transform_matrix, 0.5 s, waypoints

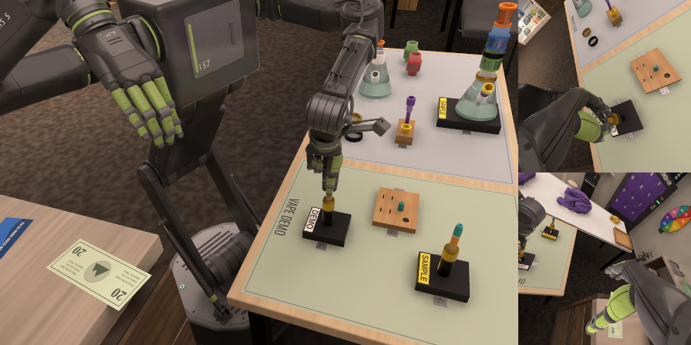R 340 -338 428, 0 0 -100, 100 0 0, 96, tips 15 -12 123, 21 106 124, 4 106 125, -13 107 122, -28 104 102. L 451 -18 137, 16 -23 -96, 55 -78 28, 6, tips 15 -37 124, 24 -57 125, 5 -58 125, -10 -43 56, -22 -42 51. Base. Camera 838 -587 738, -57 53 -63, 72 69 -7
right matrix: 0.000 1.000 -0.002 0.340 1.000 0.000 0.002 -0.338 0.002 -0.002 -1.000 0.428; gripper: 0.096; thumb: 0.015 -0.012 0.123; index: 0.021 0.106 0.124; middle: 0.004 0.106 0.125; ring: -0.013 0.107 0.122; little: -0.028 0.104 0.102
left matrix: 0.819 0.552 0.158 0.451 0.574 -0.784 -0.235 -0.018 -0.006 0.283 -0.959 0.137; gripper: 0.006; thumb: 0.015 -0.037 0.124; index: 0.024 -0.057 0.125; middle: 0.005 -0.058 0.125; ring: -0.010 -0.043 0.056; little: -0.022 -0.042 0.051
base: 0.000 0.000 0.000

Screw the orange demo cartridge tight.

right matrix: 0.000 1.000 -0.003 0.340 1.000 0.000 0.002 -0.338 0.002 -0.003 -1.000 0.428
left matrix: 0.846 0.512 0.147 0.451 0.533 -0.813 -0.236 -0.018 -0.001 0.278 -0.961 0.137; gripper: 0.000; thumb: 0.013 -0.042 0.123; index: 0.024 -0.054 0.124; middle: 0.006 -0.056 0.124
